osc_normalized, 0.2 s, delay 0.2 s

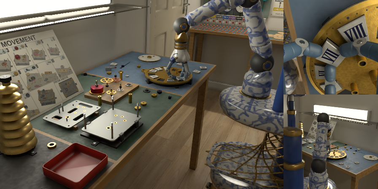R 390 273 814, -5 2 -100, 86 -50 -5, 29, tips 0 -22 132, 20 10 132, -20 10 132. Base. Camera -20 1407 1269, 43 -80 -41, -87 -48 2

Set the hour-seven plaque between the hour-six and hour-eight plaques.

[0.000, 0.001, 0.003, 0.000, 0.000, 0.000, 0.63, 0.000, -0.031, 0.012, 0.057, 0.023, 0.036, -0.056, 0.024, 0.037, 0.000, 0.000, 0.000]
